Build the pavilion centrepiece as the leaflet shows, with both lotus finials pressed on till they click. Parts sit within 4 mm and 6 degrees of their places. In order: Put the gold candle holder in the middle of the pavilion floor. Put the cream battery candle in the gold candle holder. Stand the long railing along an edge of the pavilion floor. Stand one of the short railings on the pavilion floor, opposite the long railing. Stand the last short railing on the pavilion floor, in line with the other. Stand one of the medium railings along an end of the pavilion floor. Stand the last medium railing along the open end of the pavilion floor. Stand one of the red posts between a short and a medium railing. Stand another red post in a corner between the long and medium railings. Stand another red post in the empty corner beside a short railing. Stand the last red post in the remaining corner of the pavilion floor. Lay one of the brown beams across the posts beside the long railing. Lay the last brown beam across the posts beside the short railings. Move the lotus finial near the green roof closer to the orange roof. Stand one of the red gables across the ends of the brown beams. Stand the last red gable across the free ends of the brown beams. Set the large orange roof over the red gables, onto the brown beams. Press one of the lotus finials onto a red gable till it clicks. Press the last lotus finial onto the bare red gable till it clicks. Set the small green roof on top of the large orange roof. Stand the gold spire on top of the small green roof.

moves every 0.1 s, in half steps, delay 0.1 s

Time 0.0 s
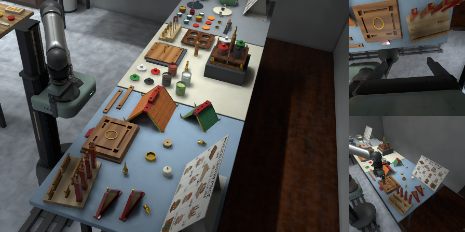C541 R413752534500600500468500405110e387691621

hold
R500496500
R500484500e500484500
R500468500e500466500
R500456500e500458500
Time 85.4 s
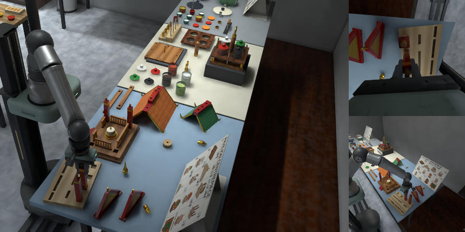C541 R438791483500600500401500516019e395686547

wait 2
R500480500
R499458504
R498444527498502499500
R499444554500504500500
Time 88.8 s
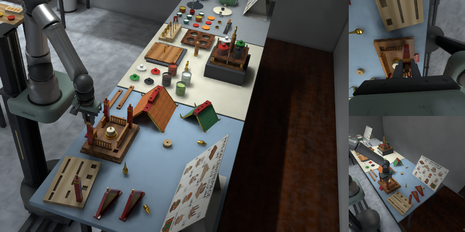C541 R436779542503599510404500529019e383664586

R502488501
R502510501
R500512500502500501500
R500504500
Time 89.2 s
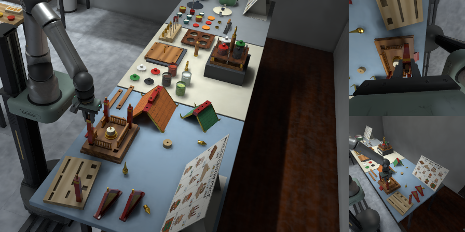C541 R436777543504599511404500529019e382664587

hold
hold
R500508500
R500516500
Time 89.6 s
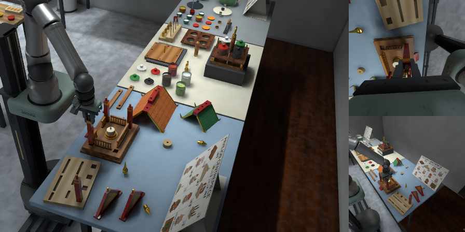C541 R436778543503599511404500529019e383664586

R500522500
R500524500
R500526500
R500526500
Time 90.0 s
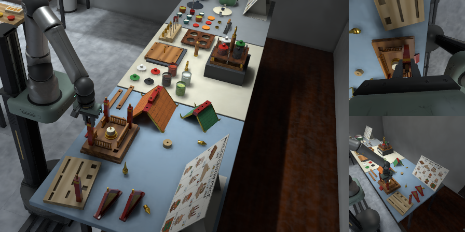C541 R436783543503599511404500529019e384665583

R499516502501500498500
hold
hold
R500506500500500500500
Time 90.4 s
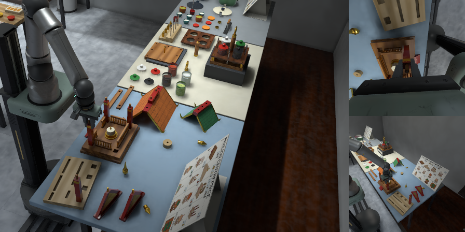C541 R436785543504599511404500529019e385666582

hold
R500506500500500500515
hold
hold
hold
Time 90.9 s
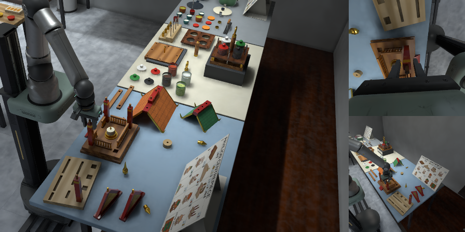C541 R436785543503599511404500529034e385666581

R500496500
R500476500
R501450498
R500424494
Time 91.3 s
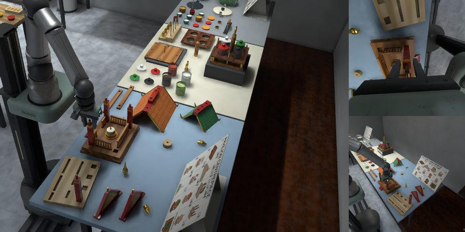C541 R436783543504599511404500529034e384665583

R500414482
R498444446497496500500
R499484408496494502503
R501506388496494502500
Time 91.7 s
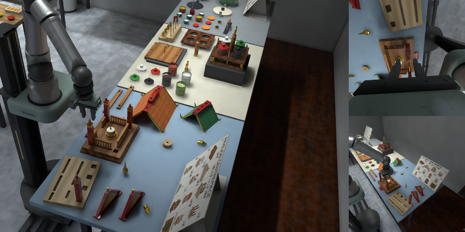C541 R436768537504599510404501528034e381664588

R498508388496494502500
R498506391494494500500
R499508387494494500500
R498508388494494500500e514536425
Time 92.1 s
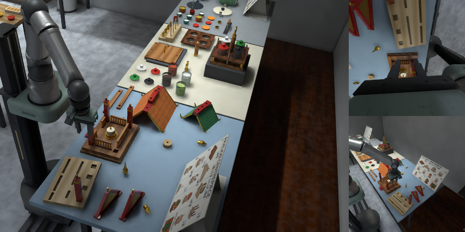C541 R436769513502600507403500524037e386669573

R499508389493494502500e512540427
R499508389493494502500
R501508391494494500500
R499510397494496500500
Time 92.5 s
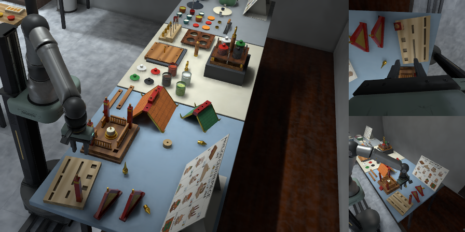C541 R436770488501600504402500519037e390678556

R498514407494496500500
R500522438
R500528472
R501520493
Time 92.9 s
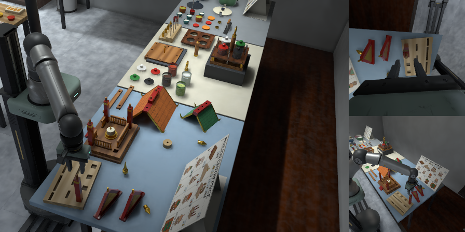C541 R436774469500600501401500516037e393688544

hold
hold
hold
R500518500
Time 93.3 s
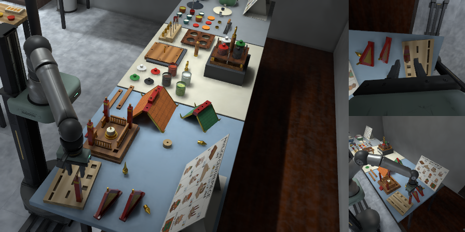C541 R436776468500600500401500516037e394689543

R500538500
R500552500499500502500
R500554500
R500546500
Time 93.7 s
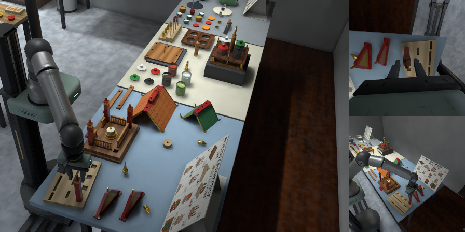C541 R436785468500600500401500516037e395691541

R500532500
R500518500
R500510500
hold
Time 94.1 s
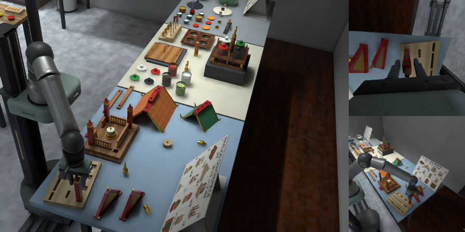C541 R436791468500600500401500516037e396694539

hold
R500500500500500500463
hold
hold
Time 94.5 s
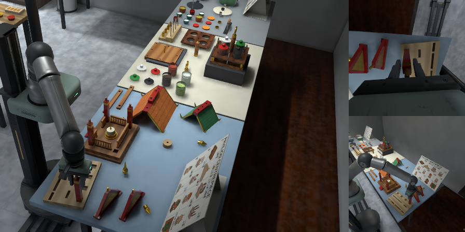C541 R436791468500600500401500516020e396694539

hold
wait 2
R500474500
R502448504e487480515
R511434525
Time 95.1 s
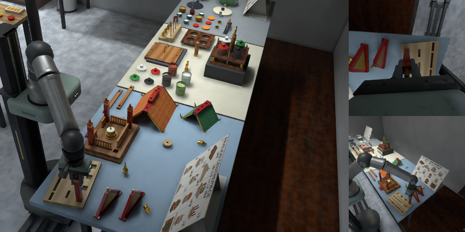C541 R436788468500600500401500516019e396693540

R521436549500502500500
R535446574500504500500
R542460590500506500500
R544468597500506500500
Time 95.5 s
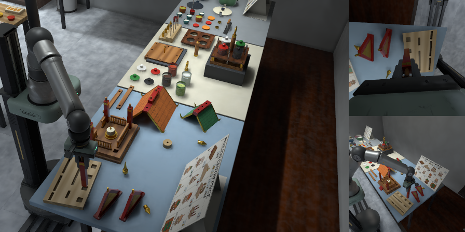C541 R442775481500600499402500518019e394684549

R544470597501506498500
R544470597503506500500
R544470597502506501500
R545468598500506500500
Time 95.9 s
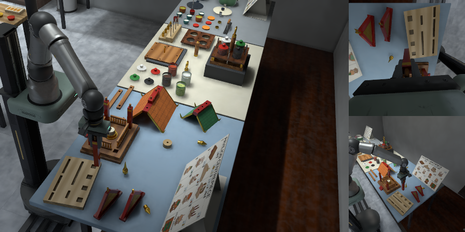C541 R451768502500600500403500523019e395676563

R544468597500506500500
R542468596500506500500e492480546
R542476593
R535506577501504498500
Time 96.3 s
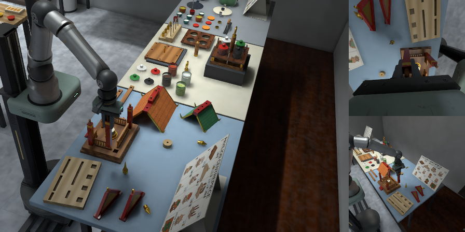C541 R460762524500600499404500527019e394670575

R526542556503504500500
R514574530
R504586508500500500500
R500572500
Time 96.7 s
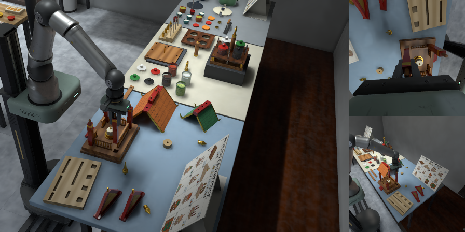C541 R465773534500600500404500529019e397670577

R500548500
R500522500
hold
R498500499
